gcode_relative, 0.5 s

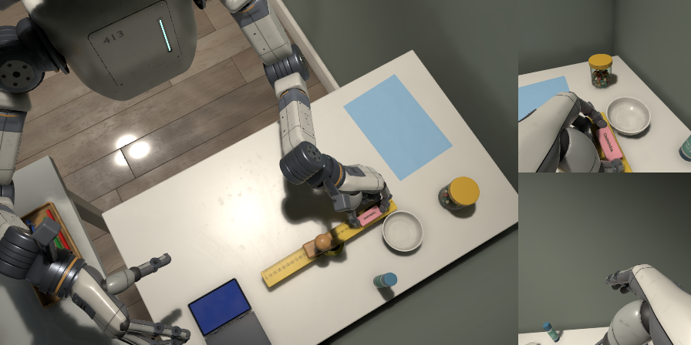R 497 -138 1073, 27 84 -47, 96 -20 20, 96, tips 15 -12 123, 21 106 124, 4 106 125, -13 107 122, -28 104 102. L 525 251 852, 56 -2 -83, -5 -100 -1, 30, tips 15 -16 124, 15 -76 125, 6 -45 62, -10 -42 56, -22 -42 51. Camera 572 -38 1805, -23 14 -96, 49 87 1

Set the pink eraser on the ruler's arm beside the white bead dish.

T2 G91 G1 X-0.6 Y26.8 Z-2.7 A0.0 B0.0 C0.0 S15.1
T2 M100 (thumb) -0.9 4.8 1.7
T2 M100 (index) -0.7 -4.2 1.4
T2 M100 (ring) -0.4 -1.1 -0.7
